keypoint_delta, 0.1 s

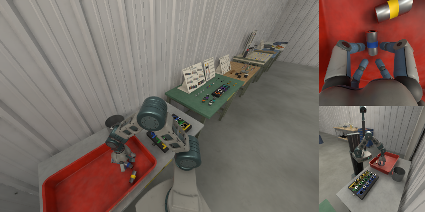R -230 725 318, -3 100 2, -97 -2 -24, 47, tips 0 -38 158, 42 0 158, 0 28 155, -28 0 155. Base. Camera 1560, 0 63 78, 100 0 0

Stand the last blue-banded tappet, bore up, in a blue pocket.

R523479487483504521459487514t500497500i499500500m500512502r488500502 B500500500
